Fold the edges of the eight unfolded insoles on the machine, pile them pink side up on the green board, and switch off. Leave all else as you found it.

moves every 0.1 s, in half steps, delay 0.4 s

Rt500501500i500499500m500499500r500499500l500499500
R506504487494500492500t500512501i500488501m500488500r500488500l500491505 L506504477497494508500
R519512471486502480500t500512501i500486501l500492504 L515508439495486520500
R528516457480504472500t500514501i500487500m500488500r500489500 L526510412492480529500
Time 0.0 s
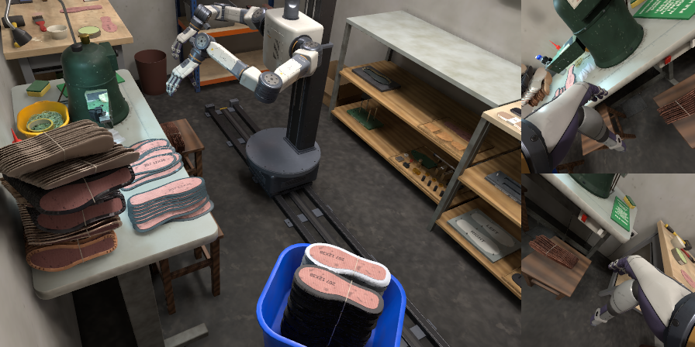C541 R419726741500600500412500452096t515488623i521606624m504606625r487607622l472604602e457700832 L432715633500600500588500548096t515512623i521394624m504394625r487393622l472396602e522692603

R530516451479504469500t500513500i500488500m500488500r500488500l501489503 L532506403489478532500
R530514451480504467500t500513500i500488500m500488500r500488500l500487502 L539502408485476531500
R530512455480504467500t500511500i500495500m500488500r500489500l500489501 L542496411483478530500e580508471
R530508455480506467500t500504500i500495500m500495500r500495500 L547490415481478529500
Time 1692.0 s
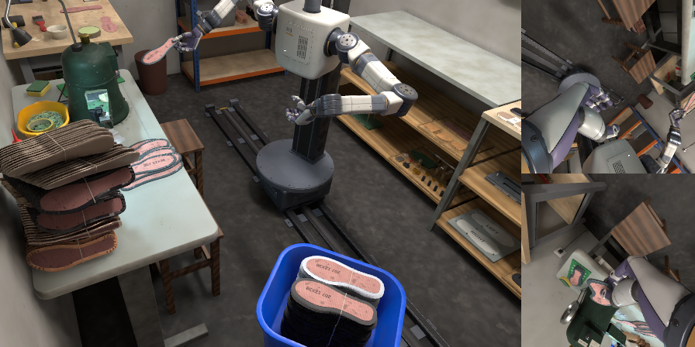C541 R410701717416498446491599511000t515538624i521551626m504553624r487548621l472549610e492655805 L545697581456501590516402508040t515481624i521426626m504426625r488425621l472424609e645682577

hold
hold
hold
hold
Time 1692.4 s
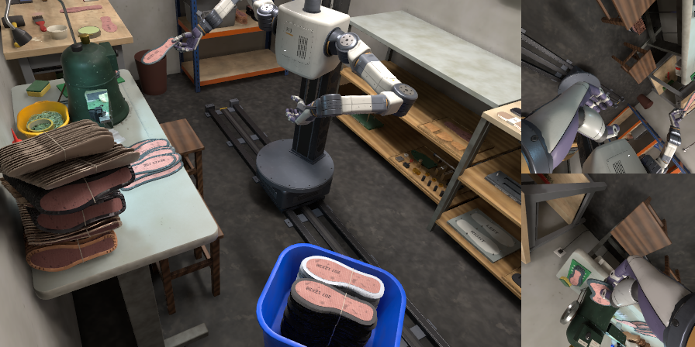C541 R410701717416498446491599511000t515538624i521551626m504553624r487548621l472549610e492655805 L545697581456501590516402508040t515481624i521426626m504426625r488425621l472424609e645682577

hold
hold
hold
hold
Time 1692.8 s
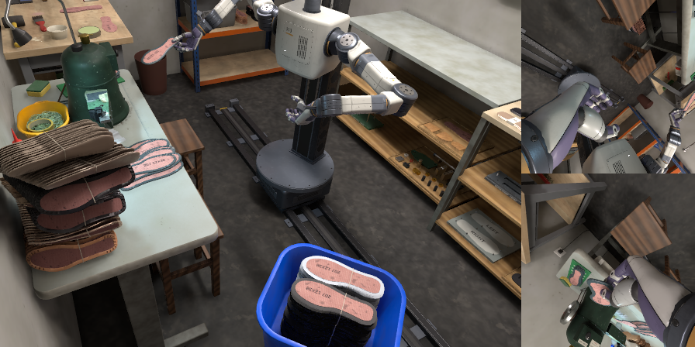C541 R410701717416498446491599511000t515538624i521551626m504553624r487548621l472549610e492655805 L545697581456501590516402508040t515481624i521426626m504426625r488425621l472424609e645682577

hold
hold
R472510495493512495500
R444520489488524492500
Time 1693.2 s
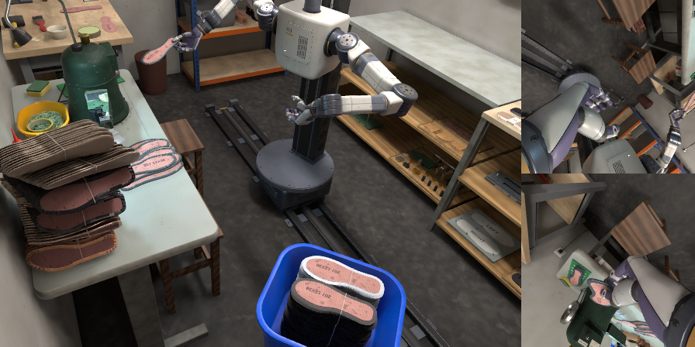C541 R410701717416498446491599511000t515538624i521551626m504553624r487548621l472549610e492655805 L545697581456501590516402508040t515481624i521426626m504426625r488425621l472424609e645682577

R426526483483532488500
R423526484483534488500
R427522485482534490500
R427522485484532490500
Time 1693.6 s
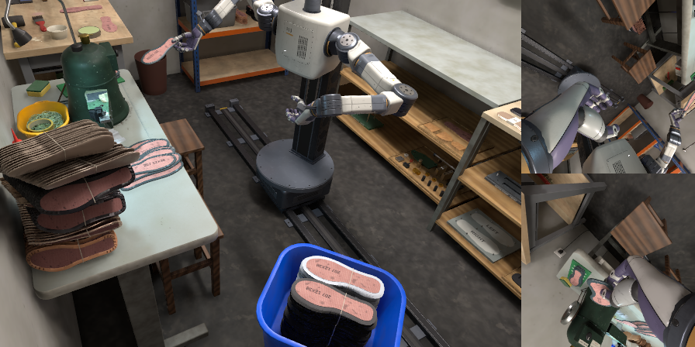C541 R408701717415498448492599510000t515538624i521551626m504553624r487548621l472549610e491656804 L545697581456501590516402508040t515481624i521426626m504426625r488425621l472424609e645682577

R426526483486528491500
R422534479488524492500
R422542475492516493500t502516494
R419548470495508496500
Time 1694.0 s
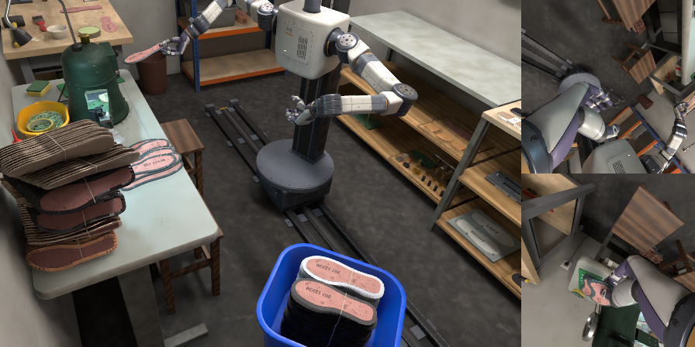C541 R393707714405500468501600499000t515538624i521551626m504553624r487548621l472549610e474662797 L545697581456501590516402508040t515481624i521426626m504426625r488425621l472424609e645682577

R420552468
R426552470
R441548475
R456542480
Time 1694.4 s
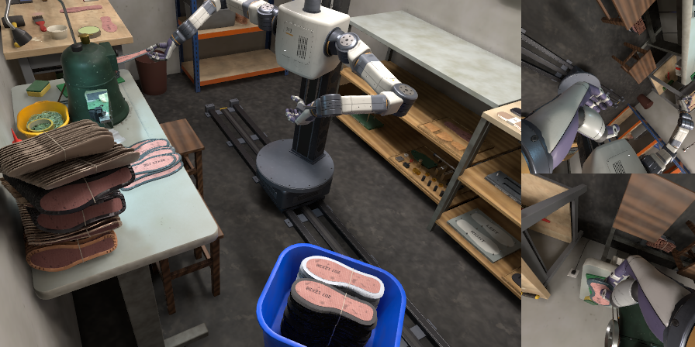C541 R375714710401504485506599490000t515538624i521551626m504553624r487548621l472549610e458666783 L545697581456501590516402508040t515481624i521426626m504426625r488425621l472424609e645682577

R471534486
R482528492
R491516495500500500500
hold
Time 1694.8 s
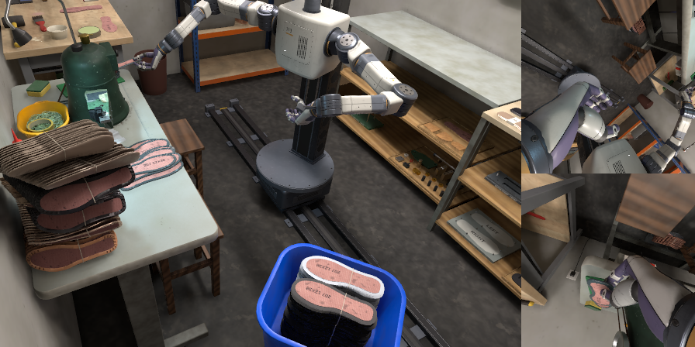C541 R361724705401504486506599489000t515538624i521551626m504553624r487548621l472549610e450670772 L545697581456501590516402508040t515481624i521426626m504426625r488425621l472424609e645682577

hold
hold
hold
Rt501510497i500496498m501498499
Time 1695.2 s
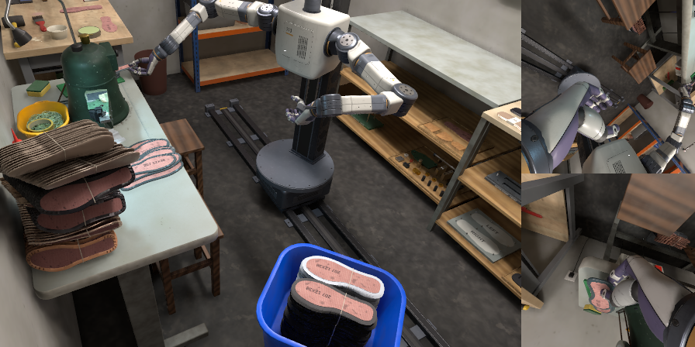C541 R358729703401504486506599489000t515538624i521551626m504553624r487548621l472549610e448671769 L545697581456501590516402508040t515481624i521426626m504426625r488425621l472424609e645682577

Rt500502500i500499500m500499500
Rt500498500i500502501m500502500r500502500l500502500
Rt500497500i500507502m499504500r500504500l500504500
Rt500493499i500510500m500508500r500512500l500508500
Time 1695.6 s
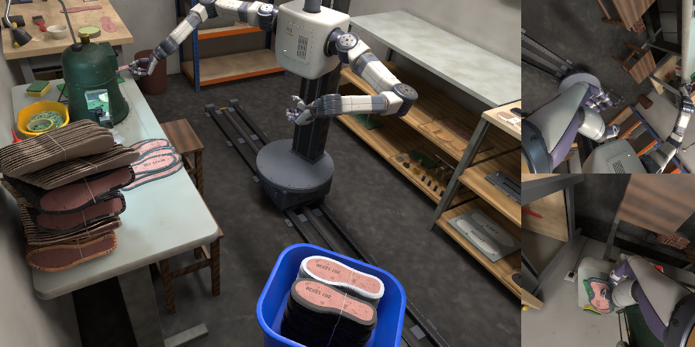C541 R358729703401504486506599489000t515538624i521551626m504553624r487548621l472549610e448671770 L545697581456501590516402508040t515481624i521426626m504426625r488425621l472424609e645682577

Rt500491500i500512499m500510501r500516501l500515500
Rt500495500i500509499r500511500l500511500
Ri500505499m500503500r500506500
Ri500501499l500504500
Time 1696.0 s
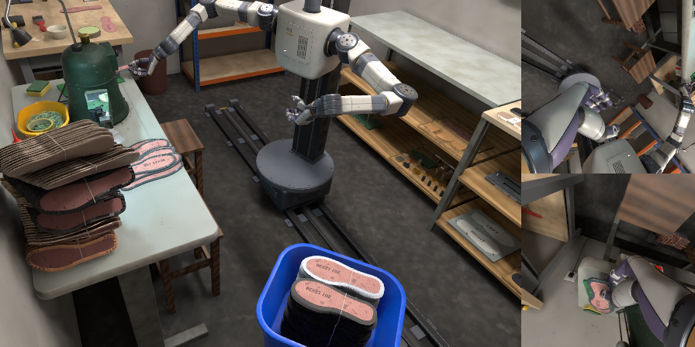C541 R358729703401504485506599489004t515536624i521554627m504556624r487549621l472551610e448671770 L545697581456501590516402508040t515481624i521426626m504426625r488425621l472424609e645682577

hold
Ri500499500
hold
hold
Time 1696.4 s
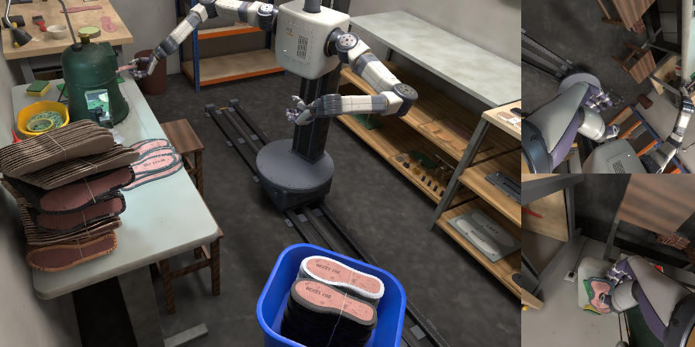C541 R358729703401504485506599489022t515529624i521565626m504565625r487564622l472564610e448671770 L545697581456501590516402508040t515481624i521426626m504426625r488425621l472424609e645682577

hold
R508500503503498497500
R527496507511490487500
R545492511516482478500
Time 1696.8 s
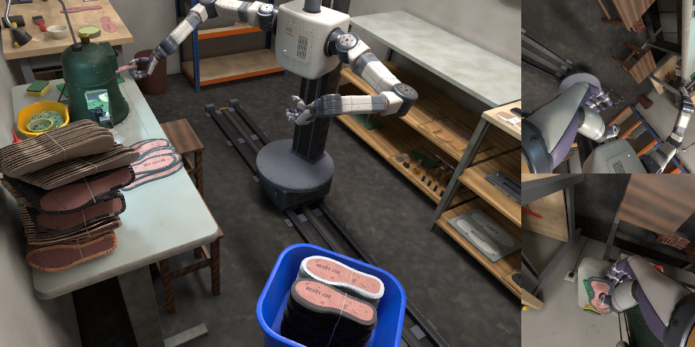C541 R358729703401504485506599489021t515529624i521565625m504565625r487565622l472567610e448671770 L545697581456501590516402508040t515481624i521426626m504426625r488425621l472424609e645682577

R551488511520478473500
R543488515520478473500
R525486526521478471500
R504484537521478471500
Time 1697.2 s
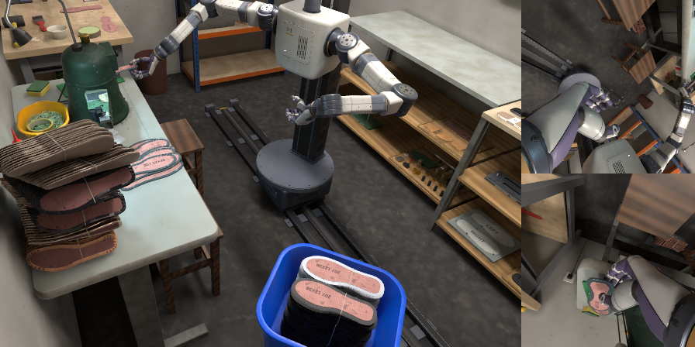C541 R361729703402511482512599494021t515529624i521564625m504565625r487565622l472567610e450670773 L545697581456501590516402508040t515481624i521426626m504426625r488425621l472424609e645682577

R489482545520478473500
R483482549520478473500
R480482550520478473500
R481484542519480477500
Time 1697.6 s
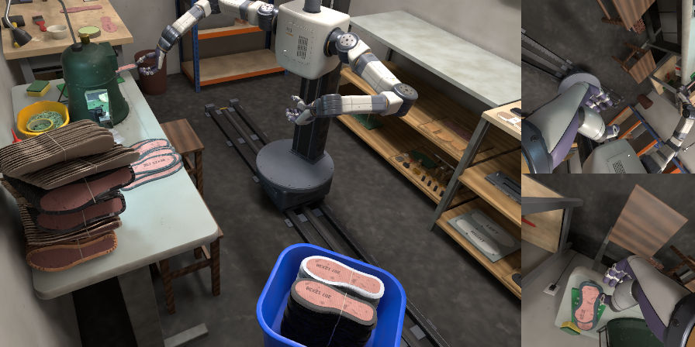C541 R369728706409529472528596509021t515529624i521564625m504565625r487565622l472567610e453668777 L545697581456500590516402508040t515481624i521426626m504426625r488425621l472424609e645682577

R490490524511488487500
hold
R500500500
hold
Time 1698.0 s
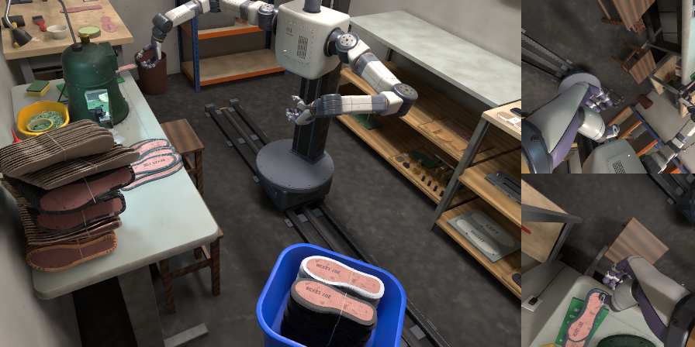C541 R366725716421550464542587527021t515529624i521564625m504565625r487565622l472567610e453667777 L545697581456501590516402508040t515481624i521426626m504426625r488425621l472424609e645682577

hold
hold
hold
hold
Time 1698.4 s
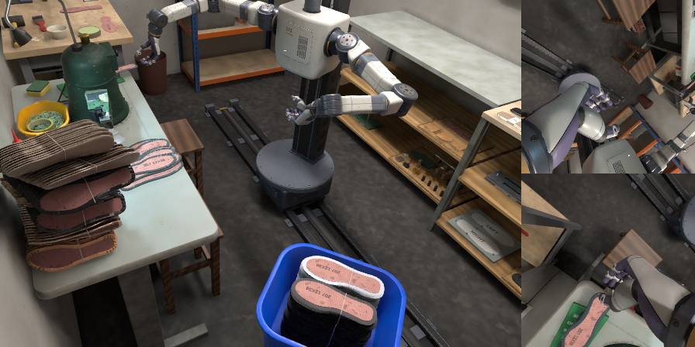C541 R365724719426556462546583533021t515529624i521564625m504565625r487565622l472567610e452667776 L545697581456501590516402508040t515481624i521426626m504426625r488425621l472424609e645682577

hold
R490500492 L480492495506486500500
R480500485500502500500 L463484491515472501500
R474500478 L453478490519464500500
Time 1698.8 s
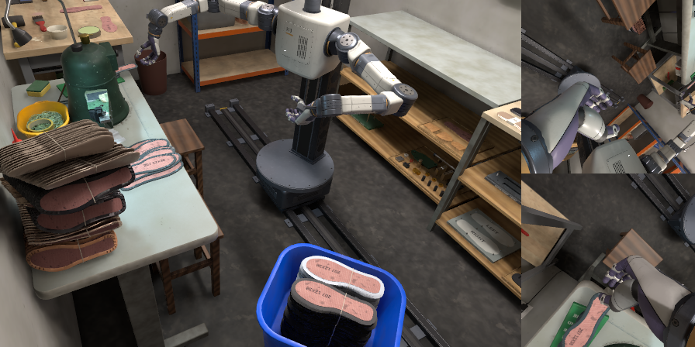C541 R365724719426556462545583533021t515529624i521564625m504565625r487565622l472567610e452667776 L545697581456501590516402508040t515481624i521426626m504426625r488425621l472424609e645682577

R471500479500502500500 L453478488521464501500
R471500479 L455476489521464501500
R470500477 L458476487523466502500
R469500474e479498463 L463474485525466502500
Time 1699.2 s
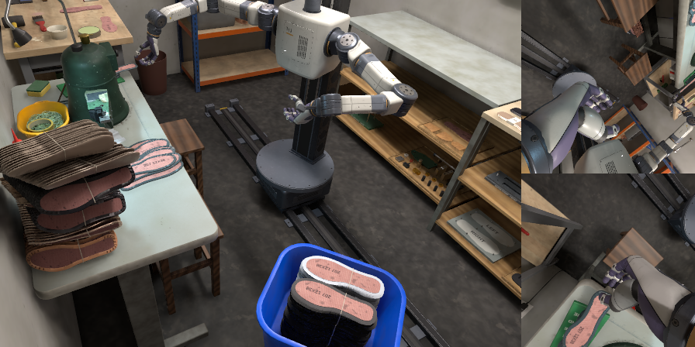C541 R363724717426556463546583533021t515529624i521564625m504565625r487565622l472567610e451667774 L541695580449497586516401506040t515481624i521426626m504426625r488425621l472424609e645682577

R467500474e478496460 L464474483525466502500
R467500474 L468474482525468502500
R469500474 L470474483527470503500
R467500474 L472472482528470505500
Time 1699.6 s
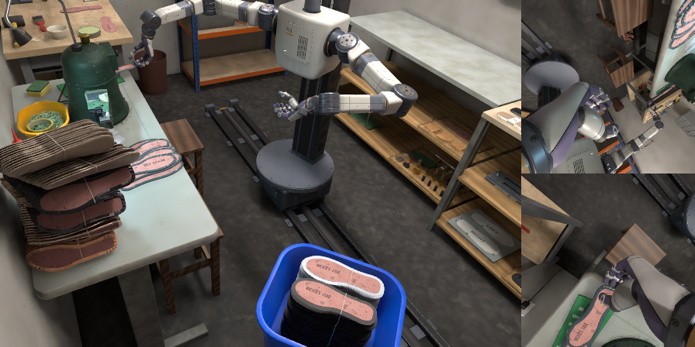C541 R357724712426556463546583533021t515529624i521564625m504565625r487565622l472567610e446668765 L530689577428483567516402493040t515481624i521426626m504426625r488425621l472424609e645683577

R467500474 L475474481530472506500
R467500472 L478474479530472504500
R469500472 L480474478530474504500
R469500474 L482474479532474507500
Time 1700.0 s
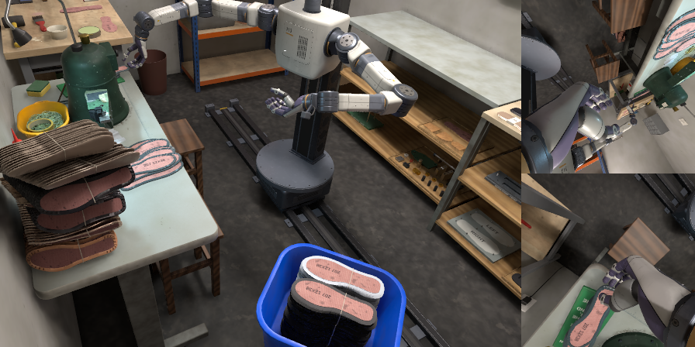C541 R351724708426556463546582533021t515529624i521564625m504565625r487565622l472567610e443668759 L524684573417473549520404482040t515481624i521426626m504426625r488425621l472424609e645683577

R476498479 L484476478532474507500
R498494493 L486476478532476507500
R523486508 L489474477533476507500
R545464522 L493476478533478507500
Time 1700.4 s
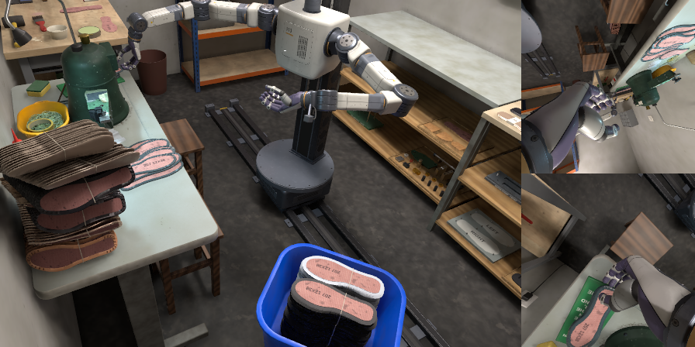C541 R345724702426556463546582533021t515529624i521564625m504565625r487565622l472567610e439669749 L519678568411463525528410467040t515481624i521426626m504426625r488425621l472424609e646683578

R562442522497500501500 L495478479533480509500
R578438519495500502500 L495480479535480510500
R590448514492498506500 L497480478535480510500
R601466514490494511500 L499480478535482510500
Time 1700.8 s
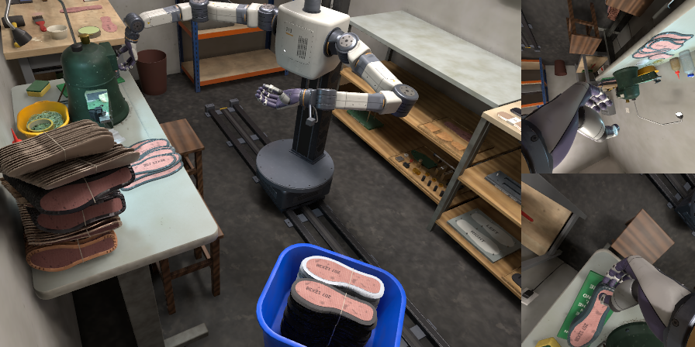C541 R344723700426556463546582533021t515529624i521564625m504565625r487565622l472567610e439669747 L516673562410455500539421453040t515481624i521426626m504426625r488425621l472424609e646683578

R609478515484492516500 L502480477534482512500
R614486514482492515500 L502482477534482512500
R612486514482492515500 L503484478534482512500
R614486512484492516500e583504584 L503486478536484512500
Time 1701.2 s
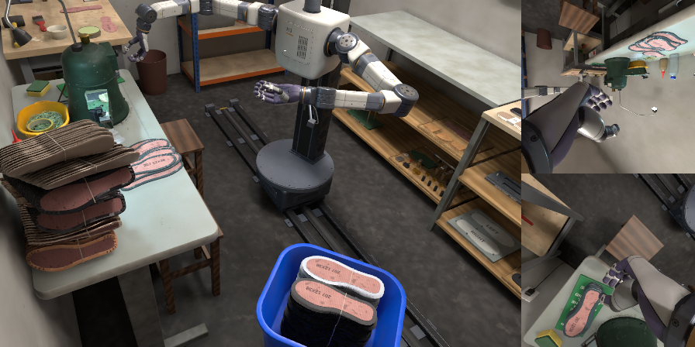C541 R360711704424552461543585530021t515529624i521564625m504565625r487565622l472567610e448666769 L515668557416453474553438442040t515481624i521426626m504426625r488425621l472424609e647683578

R608486512484492516500e581508573 L505486479535484514500e499508502
R571490508 L509486480535486516500e501514504
R529496502495498502500 L509488480535486516500e498522506
L507494479535486514500e494532506
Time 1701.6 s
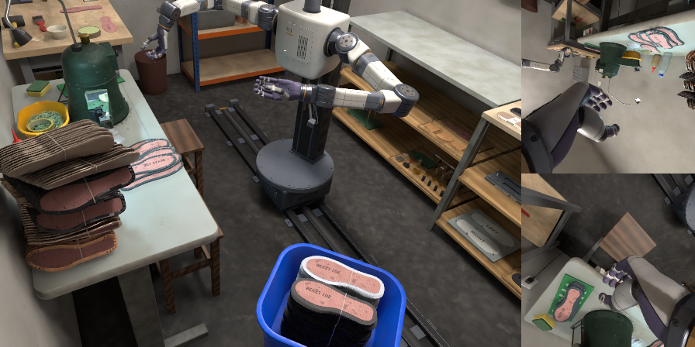C541 R382707707421538452531592522021t515529624i521564625m504565625r487565622l472567610e463666788 L515665551424455453564458436040t515481624i521426626m504426625r488425621l472424609e647684579

L507492479535486516500e494530506
L513490481534486518500e491534507
L517488483535486521500e493536508
L517492483536488519500e490538509
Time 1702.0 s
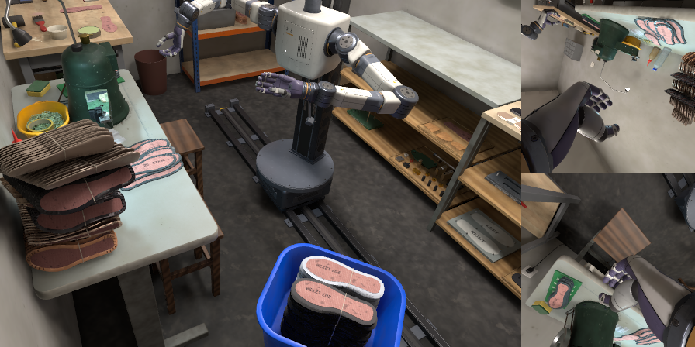C541 R395705708421531448526595517021t515529624i521564625m504565625r487565622l472567610e470667794 L518662546434461436574481435040t515481624i521426626m504426625r488425621l472424609e646688579

L515494482534488518500e490536509
L514496484533488520500e488540511
L516496484533488522500
L518498485533490522500
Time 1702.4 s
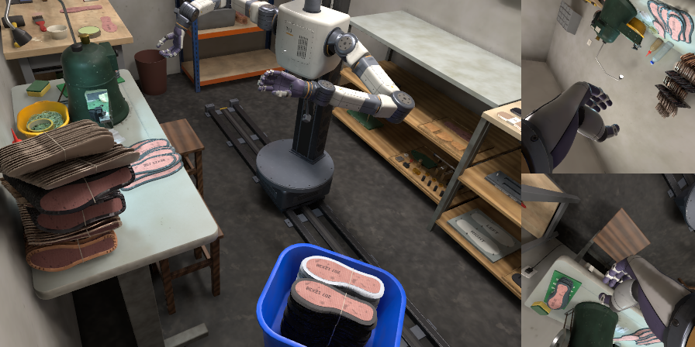C541 R395705708421531448526595517021t515529624i521564625m504565625r487565622l472567610e470667794 L521661542445471422581505441040t515481624i521426626m504426625r488425621l472424609e645694581

L520500486533490522500
L520500486533488522500
L520500486532488524500
L522500486531488526500
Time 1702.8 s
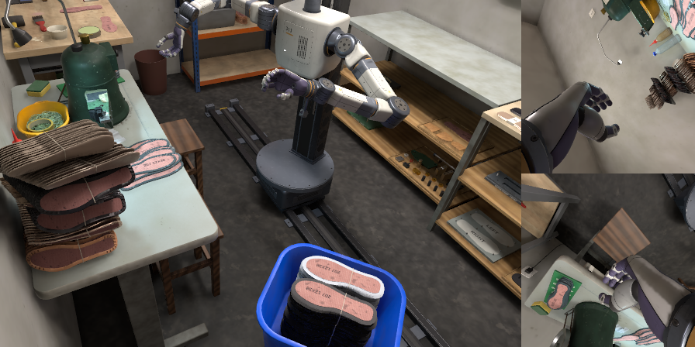C541 R394705708421531448526595517021t515529624i521564625m504565625r487565622l472567610e470667794 L524660539453482414582527450040t515481624i521426626m504426625r488425621l472424609e643700583

L523502489529490525500
L523502489529490525500
L523504489529488525500
L523504489529488527500
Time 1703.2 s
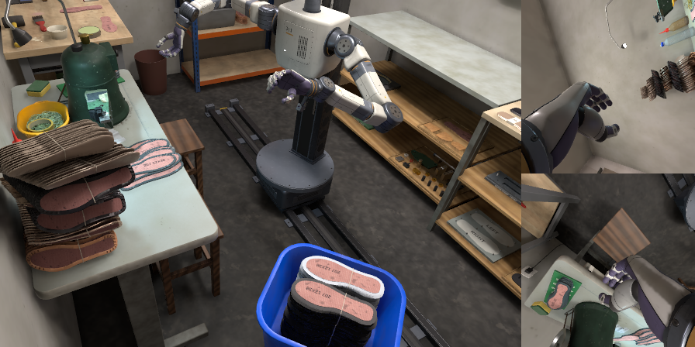C541 R394705708421531448526595517021t515529624i521564625m504565625r487565622l472567610e470667794 L529661535462498407579552467040t515481624i521426626m504426625r488425621l472424609e638711586

L524506491529488527500
L526506492529488527500
L526506492527488526500
L527508495526488528500
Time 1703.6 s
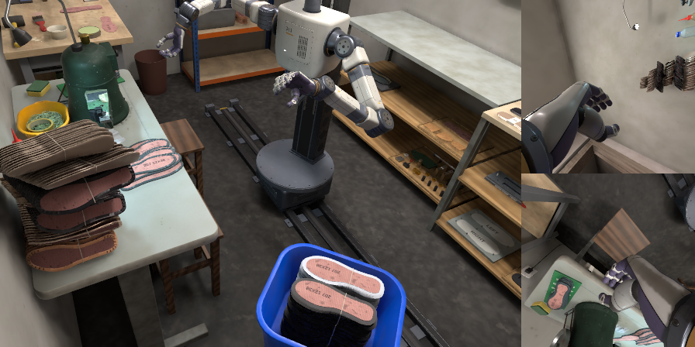C541 R394705708421531448526595517021t515529624i521564625m504565625r487565622l472567610e470667794 L534662533468511406570570485040t515481624i521426626m504426625r488425621l472424609e632720591

L527508495524488529500
L527508495524488529500e457536527
L529508495524488529500e455532527
L530510498523486531500e452530530
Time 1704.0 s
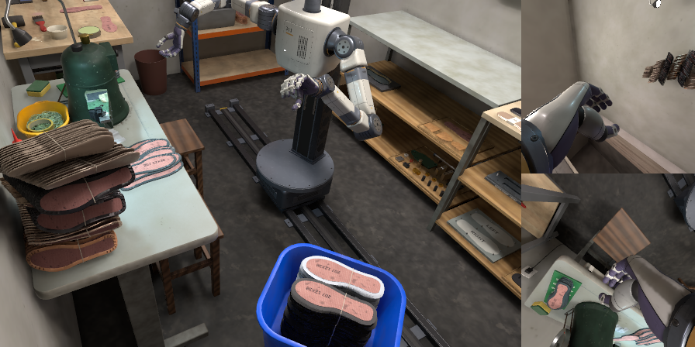C541 R394705708421531448526595517021t515529624i521564625m504565625r487565622l472567610e470667794 L539664531472524407555583505040t515481624i521426626m504426625r488425621l472424609e624728596

L532510499523486531500e448530535
L530512500523486531500e446526534
L528510499520486528500
L520508498512490519500
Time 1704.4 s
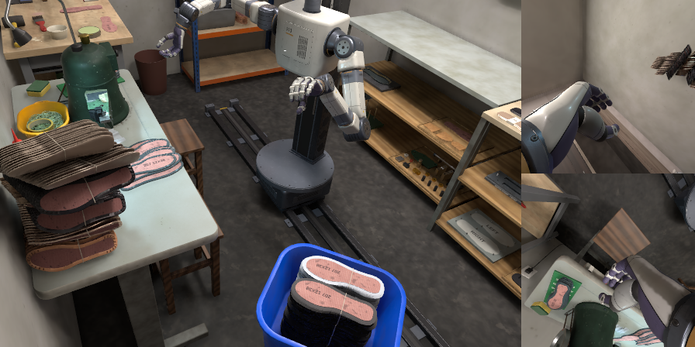C541 R394705708421531448526595517021t515529624i521564625m504565625r487565622l472567610e470667794 L545666530473534410536590523040t515481624i521426626m504426625r488425621l472424609e615735602

hold
hold
hold
hold
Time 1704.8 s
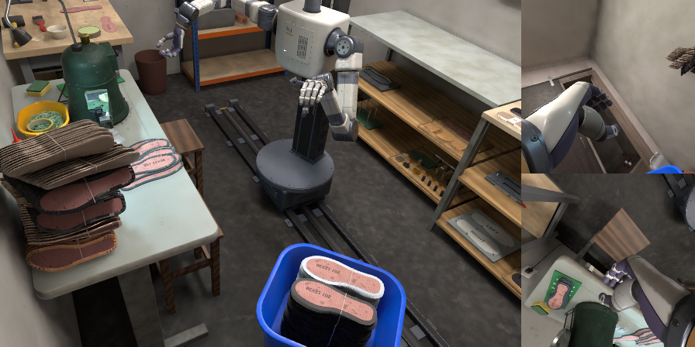C541 R394705708421531448526595517021t515529624i521564625m504565625r487565622l472567610e470667794 L551669530474542413514591539040t515481624i521426626m504426625r488425621l472424609e606740608

hold
hold
hold
hold
